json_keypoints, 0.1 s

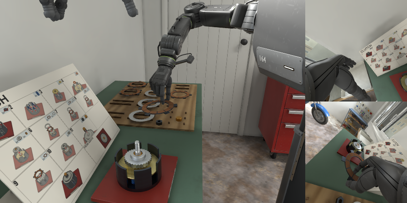R 411 -151 134, -1 -2 -100, 52 85 -2, 13, tips 20 21 104, 18 55 106, 6 38 53, -9 36 47, -18 35 42. L 539 223 420, 0 0 -100, -100 0 0, 81, tips 13 10 103, 18 -89 104, 3 -90 105, -11 -90 102, -24 -88 86. Base. Camera 477 526 410, -4 -92 -38, -100 5 -3
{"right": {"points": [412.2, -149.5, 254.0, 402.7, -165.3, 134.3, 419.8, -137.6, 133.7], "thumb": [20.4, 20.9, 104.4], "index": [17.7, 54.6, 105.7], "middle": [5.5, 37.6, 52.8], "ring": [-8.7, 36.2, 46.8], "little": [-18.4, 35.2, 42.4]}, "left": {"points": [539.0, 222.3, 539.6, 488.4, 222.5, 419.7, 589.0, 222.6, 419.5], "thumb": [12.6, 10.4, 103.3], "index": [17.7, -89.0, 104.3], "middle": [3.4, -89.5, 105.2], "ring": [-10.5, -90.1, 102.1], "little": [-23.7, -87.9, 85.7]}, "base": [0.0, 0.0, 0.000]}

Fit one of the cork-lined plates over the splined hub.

{"right": {"points": [439.6, -76.1, 266.7, 434.4, -86.2, 146.8, 443.2, -68.2, 146.6], "thumb": [20.0, 45.2, 95.4], "index": [16.6, 31.6, 96.1], "middle": [5.5, 37.2, 53.5], "ring": [-9.0, 35.6, 46.6], "little": [-18.1, 35.2, 42.4]}, "left": {"points": [539.0, 222.8, 539.7, 488.5, 222.9, 419.8, 589.1, 223.0, 419.6]}, "base": [0.1, -0.1, 0.000]}
